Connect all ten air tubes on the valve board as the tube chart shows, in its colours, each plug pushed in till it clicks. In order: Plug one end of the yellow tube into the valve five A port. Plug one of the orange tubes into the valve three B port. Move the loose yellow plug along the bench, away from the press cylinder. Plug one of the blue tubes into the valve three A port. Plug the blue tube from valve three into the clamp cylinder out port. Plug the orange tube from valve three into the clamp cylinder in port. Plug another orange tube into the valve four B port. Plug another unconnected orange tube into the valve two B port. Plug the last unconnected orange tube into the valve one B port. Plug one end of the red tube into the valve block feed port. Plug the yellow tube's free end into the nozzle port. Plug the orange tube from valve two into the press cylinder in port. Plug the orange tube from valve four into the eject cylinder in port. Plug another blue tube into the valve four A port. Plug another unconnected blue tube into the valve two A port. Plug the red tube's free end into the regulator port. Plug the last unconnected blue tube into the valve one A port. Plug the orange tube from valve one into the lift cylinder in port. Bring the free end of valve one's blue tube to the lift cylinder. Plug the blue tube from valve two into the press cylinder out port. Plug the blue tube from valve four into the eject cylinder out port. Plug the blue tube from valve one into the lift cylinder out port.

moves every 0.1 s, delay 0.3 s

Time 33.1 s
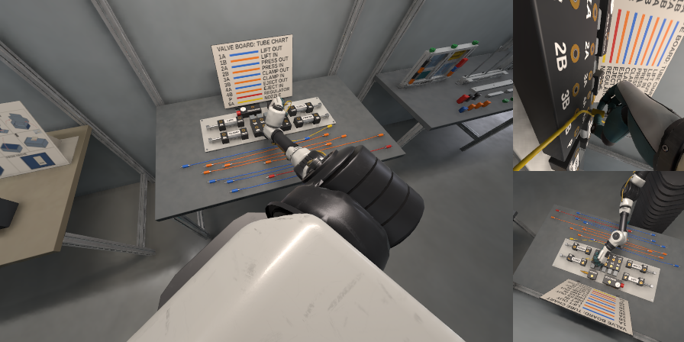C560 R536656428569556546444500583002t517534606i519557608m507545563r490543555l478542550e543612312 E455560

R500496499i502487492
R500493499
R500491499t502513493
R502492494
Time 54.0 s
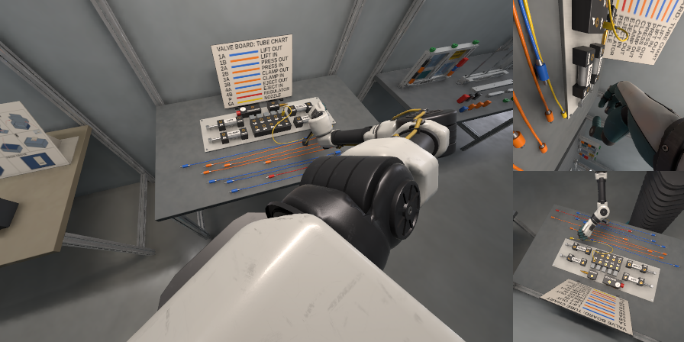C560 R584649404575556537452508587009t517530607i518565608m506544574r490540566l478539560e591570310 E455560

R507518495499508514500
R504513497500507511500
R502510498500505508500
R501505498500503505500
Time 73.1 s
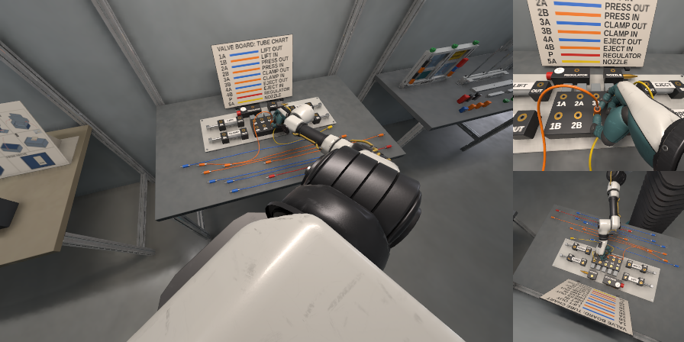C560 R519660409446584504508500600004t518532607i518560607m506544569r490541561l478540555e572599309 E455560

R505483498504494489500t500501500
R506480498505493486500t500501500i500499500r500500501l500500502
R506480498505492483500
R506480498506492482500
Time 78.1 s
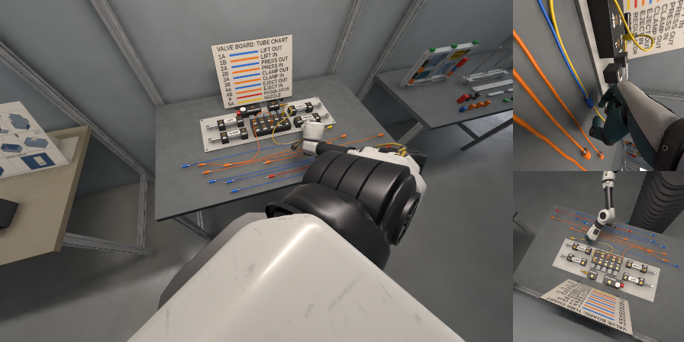C560 R573668395560578515462512592009t517529607i518564608m507543575r490540566l478539559e586591301 E455560

R498500503
R497499506
R497498508
R496498508
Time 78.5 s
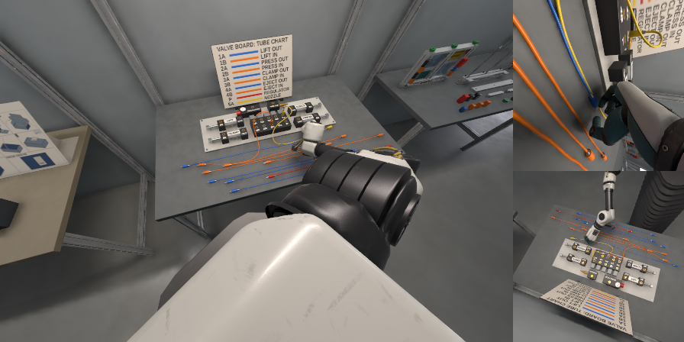C560 R573671395561578515462512592009t517529607i518564608m507543575r490540566l478539559e584594300 E455560

R496498508
R497497506
R498494503
R497491498501500500500
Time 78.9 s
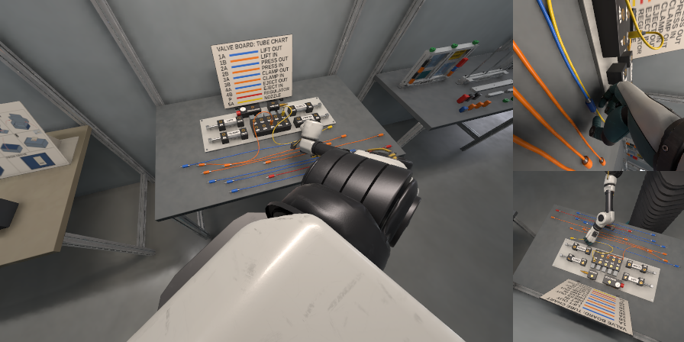C560 R572671398561578515462512592009t517529607i518564608m507543575r490540566l478539559e581597301 E455560

R486491488506501502500
R475492478511502504500
R477495480510502504500
hold
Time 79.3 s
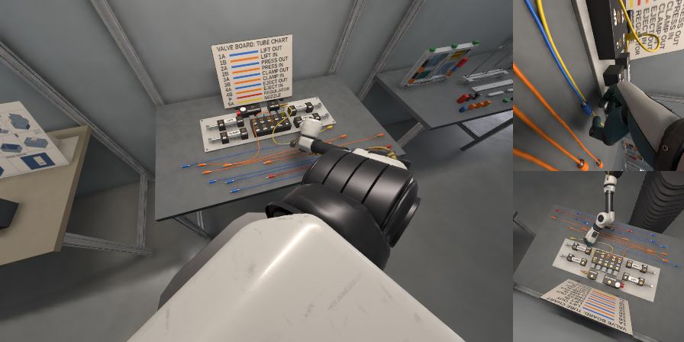C560 R570668398560578516463509592009t517529607i518564607m507543575r490540566l478539559e582596301 E455560

hold
hold
hold
R499498499
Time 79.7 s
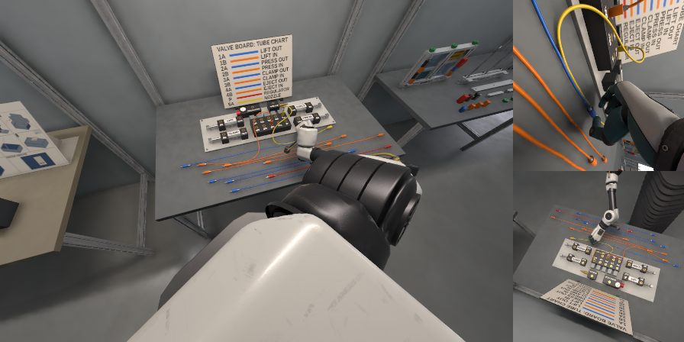C560 R564667394558579522464500593009t517529607i518564607m507543575r490540566l478539559e584596297 E455560

R499496499
R499491499
R499485500
R499480500
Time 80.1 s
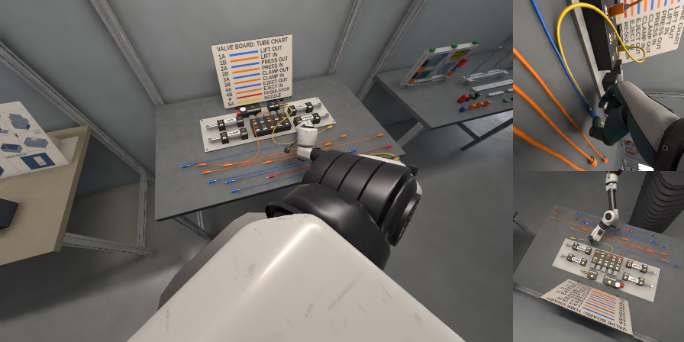C560 R564667393558579522464500593009t517529607i518564607m507543575r490540566l478539559e584596297 E455560

R500480500
R499485500
hold
hold
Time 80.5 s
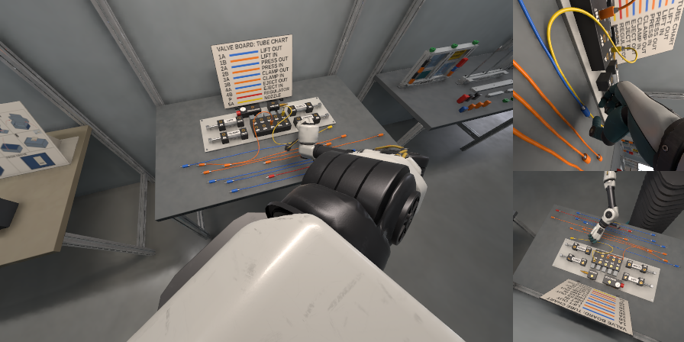C560 R565661393558579522464500593009t517529607i518564607m507543575r490540566l478539559e588588301 E455560

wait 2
B498497500
B495491500
B491485500
B487479500
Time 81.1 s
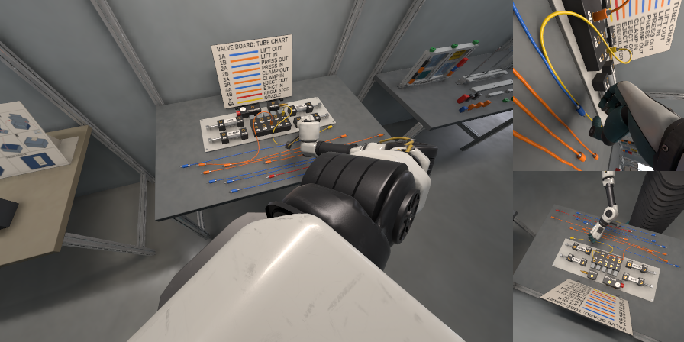C560 R565660394558579522464500593009t517529607i518564607m507543575r490540566l478539559e589586302 E455560

B484474499
B482470499
B481468500
B480466500
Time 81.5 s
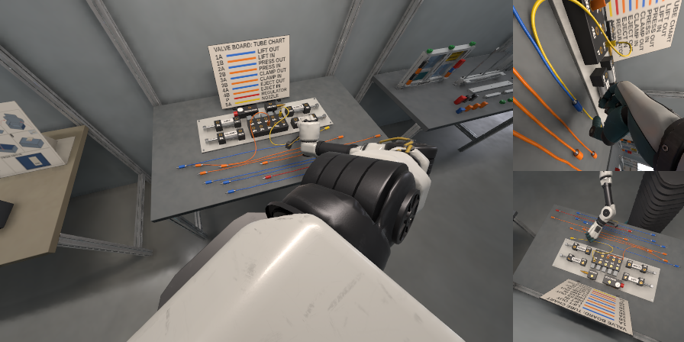C560 R565660394558579522464500593009t517529607i518564607m507543575r490540566l478539559e592586302 E455560

B480466500
B481469499
B483472499
B485475499
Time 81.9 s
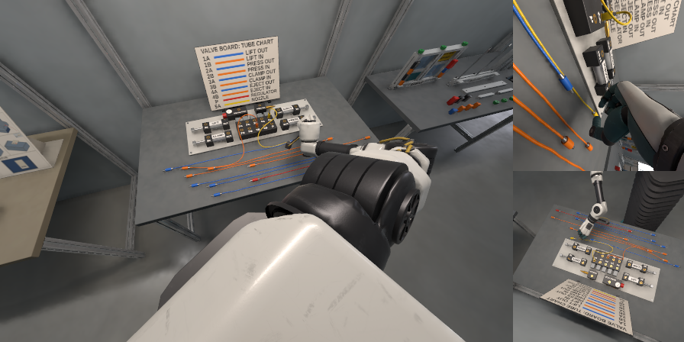C560 R565660394558579522464500593009t517529607i518564607m507543575r490540566l478539559e591586302 E455560

B488481500
B492487500
B496494500
hold
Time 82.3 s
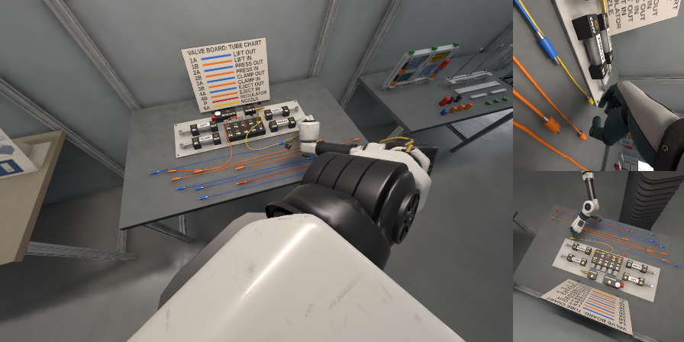C560 R564660393558579522464500593009t517529607i518564607m507543575r490540566l478539559e589586302 E455560

hold
hold
hold
hold
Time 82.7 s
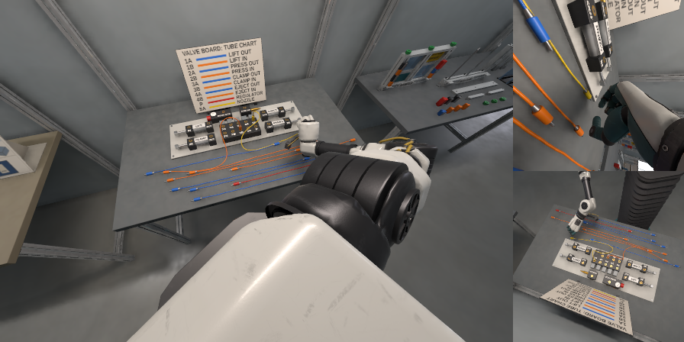C560 R564660393558579522464500593009t517529607i518564607m507543575r490540566l478539559e588586302 E455560

hold
hold
hold
R496501506
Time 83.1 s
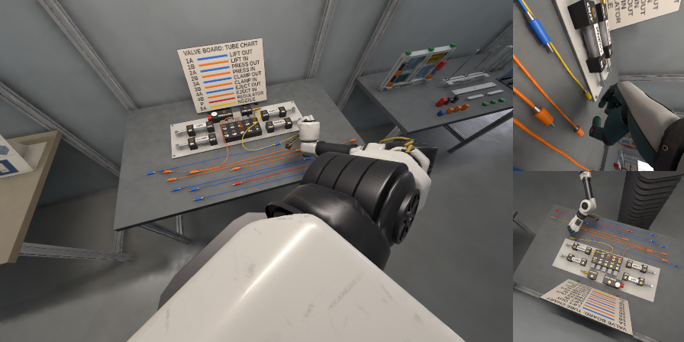C560 R565660394558579522464500593009t517529607i518564607m507543575r490540566l478539559e589586302 E455560

R493504513500498500500
R491507518500494500500
R490507519500490500500
R491507518500492500500
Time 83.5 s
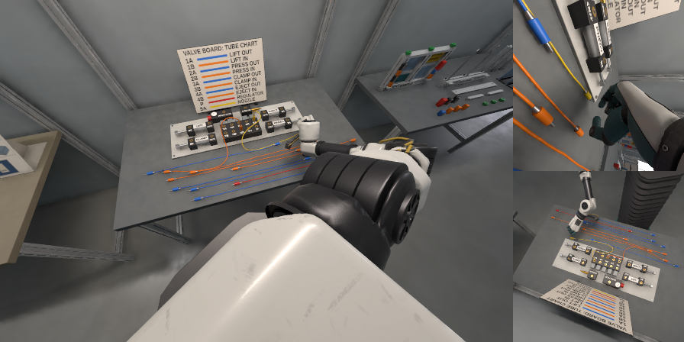C560 R564661395558579522464500593009t517529607i518564607m507543575r490540566l478539559e586590301 E455560

R491505515500495500500
R494502509
hold
R499499500
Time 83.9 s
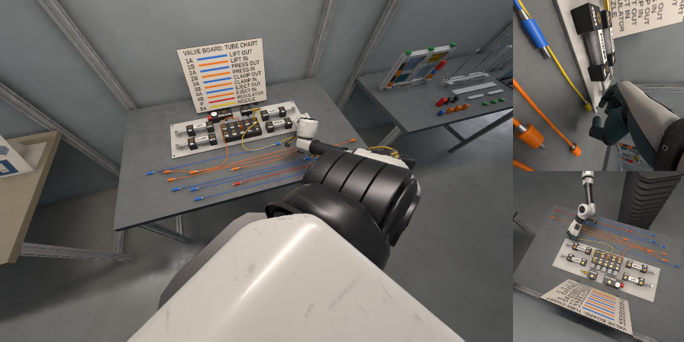C560 R561664402555579527455500589009t517529607i518564607m507543575r490540566l478539559e580598301 E455560

hold
hold
R500502497500501500500
R501505495500502500500
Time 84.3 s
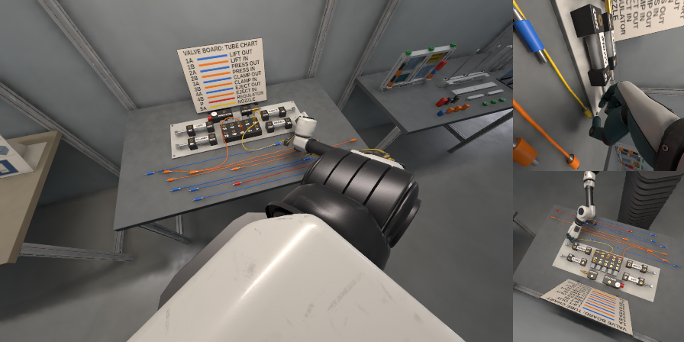C560 R560665404555579528454500589009t517529607i518564607m507543575r490540566l478539559e579599302 E455560

R501509495
R500509497501502500500
R499508498
R499505499
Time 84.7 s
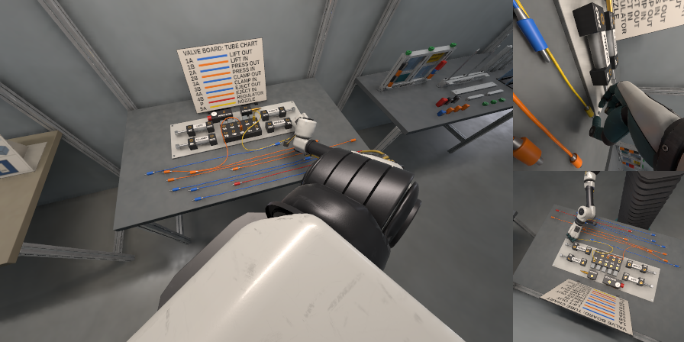C560 R560666403555579527455500590009t517529607i518564607m507543575r490540566l478539559e578600300 E455560

R499502499
R500501498
R501501495
R503501493
